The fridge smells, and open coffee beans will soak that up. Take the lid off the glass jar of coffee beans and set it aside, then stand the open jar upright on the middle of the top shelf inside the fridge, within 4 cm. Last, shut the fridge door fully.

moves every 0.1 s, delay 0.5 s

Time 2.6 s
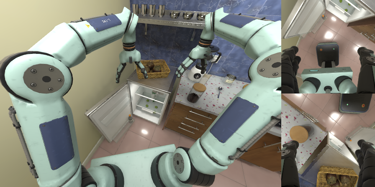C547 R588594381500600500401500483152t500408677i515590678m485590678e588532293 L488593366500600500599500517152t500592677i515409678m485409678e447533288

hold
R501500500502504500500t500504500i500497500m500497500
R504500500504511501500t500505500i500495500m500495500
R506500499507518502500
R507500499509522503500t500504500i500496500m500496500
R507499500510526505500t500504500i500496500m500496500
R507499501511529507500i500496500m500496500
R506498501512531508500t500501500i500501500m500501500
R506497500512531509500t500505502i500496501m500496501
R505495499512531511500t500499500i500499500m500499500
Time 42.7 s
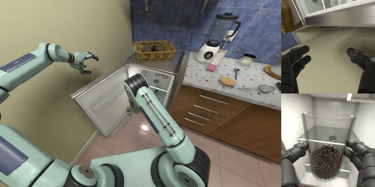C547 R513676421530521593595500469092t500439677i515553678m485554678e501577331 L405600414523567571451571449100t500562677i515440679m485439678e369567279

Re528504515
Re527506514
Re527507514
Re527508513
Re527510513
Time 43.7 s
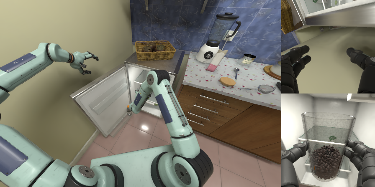C547 R513676421530521593595500469092t500439677i515553678m485554678e530582347 L405600414523567571451571449100t500562677i515440679m485439678e369567279

Re526518509
R500499500e526519508
Re525520507
Re524521506
Re523521505
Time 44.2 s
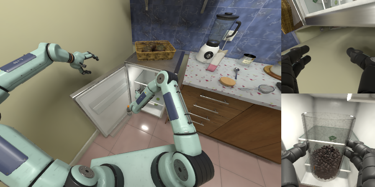C547 R513676421530521593595500469092t500439677i515553678m485554678e543589352 L405600414523567571451571449100t500562677i515440679m485439678e369567280

Re525525505
Re524526504
Re522528503
Re521527501
Re521528500
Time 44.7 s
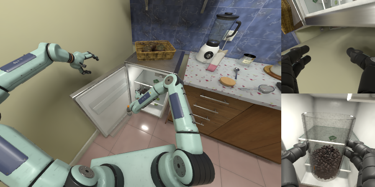C547 R513676421530521593595500469092t500439677i515553678m485554678e556600356 L405600414523567571451571449100t500562677i515440679m485439678e369567279

Re519530500
Re518530498 Le499497500
Re516532497
Re516533496
Re514530495
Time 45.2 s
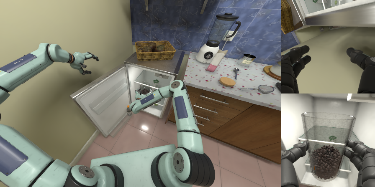C547 R513676421530521593595500469092t500439677i515553678m485554678e567614357 L405600414523567571451571449100t500562677i515440679m485439678e370567280

Re512531494
Re511532493
R500499500e508530493
Re508529492
R503499507
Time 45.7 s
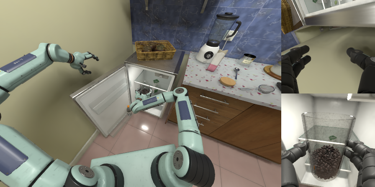C547 R513676421530521593595500469092t500439677i515553678m485554678e576631356 L405600414523567571451571449100t500562677i515440679m485439678e369567280

R508500517501499500500
R513499528
R517500535500499500500
R520501542
R522501548500498501500
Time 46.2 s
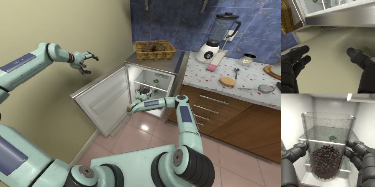C547 R513677421530521593595500469092t500439677i515553678m485554678e580644353 L405600414523567571451571449100t500562677i515440679m485439678e369567280

R524500551
R525500552499498500500
R524500551499498500500
R524500551
R524501551500498501500
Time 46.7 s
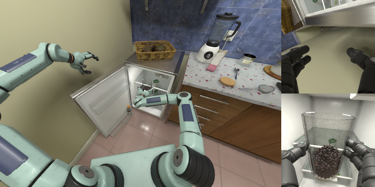C547 R521677439529520593595500470092t500439677i515553678m485554678e582631354 L405600414523567571451571449100t500562677i515440679m485439678e369567280

R525501552500497500500
R524501550
R523500548
R520501544500498501500
R518500538
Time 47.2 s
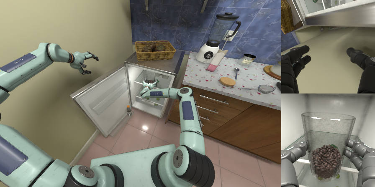C547 R534678466527521594596500472092t500439677i515553678m485554678e580624355 L405600414523567571451571449100t500562677i515440679m485439678e369567279

R515501532
R512501527
R510503523499499500500
R507506517
R505509512
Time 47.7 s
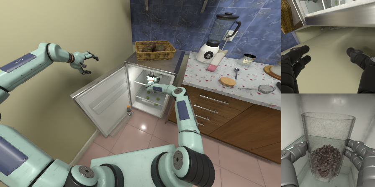C547 R546679492524520595597500475092t500439677i515553678m485554678e570628357 L405600414523567571451571449100t500562677i515440679m485439678e369567279

R503512507
R502511504
R501508501501500500500
hold
hold
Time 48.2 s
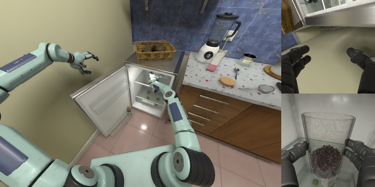C547 R552681504523521595597499476092t500439677i515553678m485554678e555639357 L405600414523567571451571449100t500562677i515440679m485439678e369567279

hold
R499501499
R499502500t500525498i500480498m500479498e497502498
R499501500t500511500i500491500m500490500e496503499
R499499500t500499500i500500501m500500501e498501500
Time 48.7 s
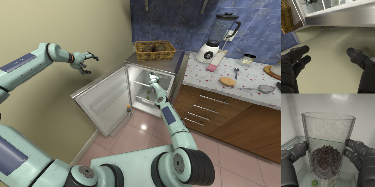C547 R553685506523521595597500477092t500439677i515553678m485554678e546647355 L405600414523567571451571449100t500562677i515440679m485439678e369567280

R499499500i500501500m500501500
R500499500
Rt500499500i500501499m500500499
Rt500499500i500501500m500501500
R500500499t500495500i500506500m500506500e510491503
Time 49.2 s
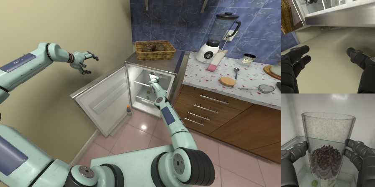C547 R552684506523520595597500477093t500438676i515553678m485554678e545647355 L405600414523567571451571449100t500562677i515440679m485439678e369567280

R499500497t500492500i500511500m500512500e522480506
R499499493t500490500i500513500m500515500e530473507
R497499491t500490500i500513500m500513500
R498498491t500492500i500510500m500509500
R497499489t500496500m500504500
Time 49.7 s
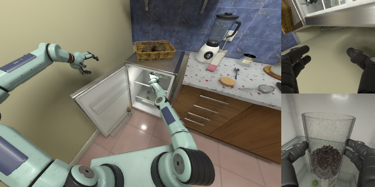C547 R552685506523521595597500477098t500436677i515556678m485557678e546646355 L405600414523567571451571449100t500562677i515440679m485439678e369567280

R497499483t500500499
R494499478t500502500e523475501
R493498474
R490498469
R489497464500501501500
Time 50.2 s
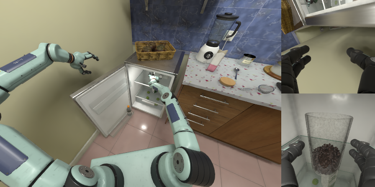C547 R551684502523520595597499476128t500422677i515573678m485574678e559635357 L405600414523567571451571449100t500562677i515440679m485439678e369567280

R485496459500502500500 L500503499
R481495454500503500500 L500508499
R476495452500504500500 L499513500
R474494452500504500500 L499515500
R473494452499505500500 L500517499
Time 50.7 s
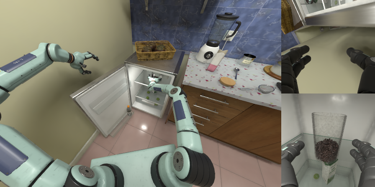C547 R547683488523520595597500476128t500424677i515574678m485574678e572622357 L405600414523567571451571449100t500562677i515440679m485439678e369567280

R473493452500505500500 L500517499
R472493452500505500500 L500518500
R473494453500505500500e492508502 L499518500
R474494455500505500500e488512503 L500516499
R476495458500505499500e487513503 L500515500
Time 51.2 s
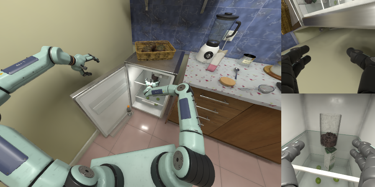C547 R536681463528521594596500472128t500424677i515574678m485574678e576615356 L405606414523567571451571449100t500562677i515440679m485439678e368569279

R477495463500505499500 L500513500
R479497466500504500500 L500513500
R482496471500504500500 L500511500
R485497475 L500510500
R490499484e491510501 L500507500
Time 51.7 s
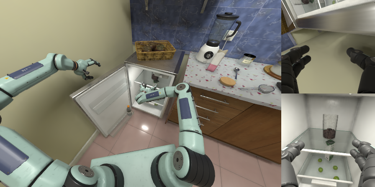C547 R523677439535521591593500464128t500424677i515574678m485574678e573617357 L405614414523567571451571449100t500562677i515440679m485439678e366571279

R495500493500502500500
hold
hold
hold
R505487498e503485500 Le500500499
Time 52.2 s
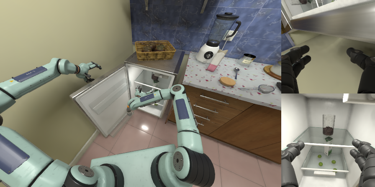C547 R514674423539521590592500460128t500424677i515574678m485574678e567622358 L405621414523567571451571449100t500562677i515440679m485439678e365573279

R510473497e505463498 L501500499
R514460495e511455496 L506499494
R516455494e517458493 L513499490e500493494
R517449494e521459491 L521499485e501489491
R518448494e522461488 L526501480
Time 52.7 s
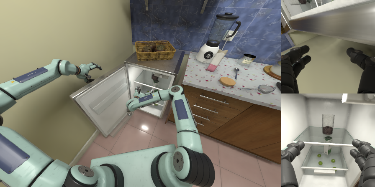C547 R513674422541521589591500458128t500424677i515574678m485574678e566621358 L405621414523567571451571449100t500562677i515440679m485439678e365573279

R518445494e522460485 L533500475500501500500
R519445494e523461483 L541499471501501499500
R519446494e522464481 L545500471
R520447494e523465479 L548499473501501500500
R522448493e525468476 L551500476501501500500
